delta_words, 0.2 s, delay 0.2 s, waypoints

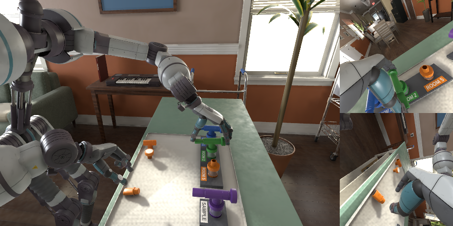R -169 493 546, 64 77 -9, 15 0 99, 25, tips 21 27 153, 22 89 155, 9 54 92. L 165 477 726, 3 100 -1, -99 4 16, 119, tips 21 20 149, 30 -125 154, 6 -124 154. Base. Camera 592, -1 43 90, 100 3 0

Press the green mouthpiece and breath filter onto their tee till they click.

R right 1 close 1t500500500i500500500m500500499 L right 1 down 5 cw 1 close 10t501456505i499532503m500514500 B500500500
